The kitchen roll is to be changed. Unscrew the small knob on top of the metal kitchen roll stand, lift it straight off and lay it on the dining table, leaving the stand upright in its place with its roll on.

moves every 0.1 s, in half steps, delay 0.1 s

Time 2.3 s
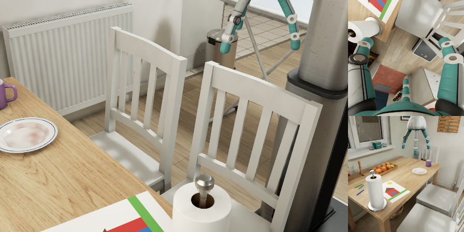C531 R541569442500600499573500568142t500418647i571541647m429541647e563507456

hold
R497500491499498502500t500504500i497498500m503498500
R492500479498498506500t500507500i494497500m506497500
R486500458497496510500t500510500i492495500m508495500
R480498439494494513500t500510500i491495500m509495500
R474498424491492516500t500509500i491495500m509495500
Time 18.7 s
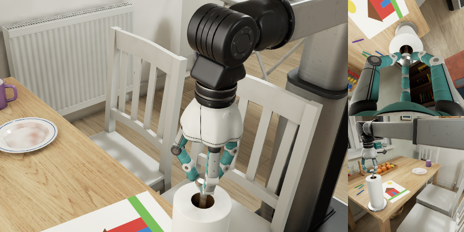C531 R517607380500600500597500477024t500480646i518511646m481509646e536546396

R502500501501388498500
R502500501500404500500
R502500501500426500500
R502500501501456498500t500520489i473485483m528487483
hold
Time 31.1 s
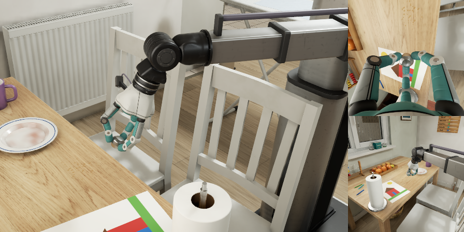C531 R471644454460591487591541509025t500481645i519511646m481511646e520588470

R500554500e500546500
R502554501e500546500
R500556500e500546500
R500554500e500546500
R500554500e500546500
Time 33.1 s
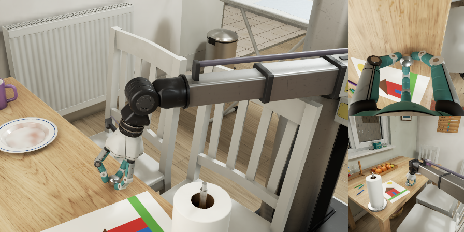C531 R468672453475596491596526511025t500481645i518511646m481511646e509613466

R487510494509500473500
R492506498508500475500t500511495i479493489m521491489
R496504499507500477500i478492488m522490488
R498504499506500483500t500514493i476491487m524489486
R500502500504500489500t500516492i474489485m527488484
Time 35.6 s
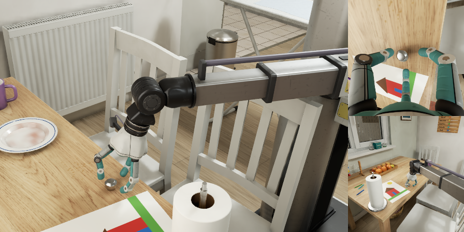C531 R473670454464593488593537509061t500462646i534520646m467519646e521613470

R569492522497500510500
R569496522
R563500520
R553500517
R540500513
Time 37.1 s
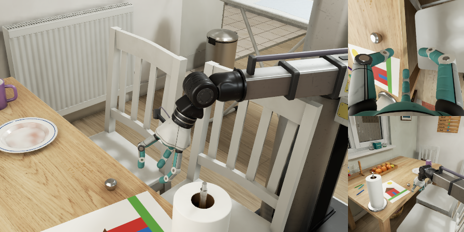C531 R494668461459590486590542508061t500462646i534520646m467519646e544613477

hold
hold
hold
hold
hold
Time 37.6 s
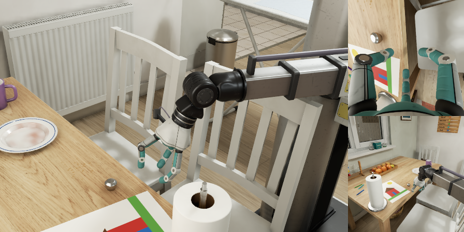C531 R494668461459590486590542508061t500462646i534520646m467519646e544613477

done
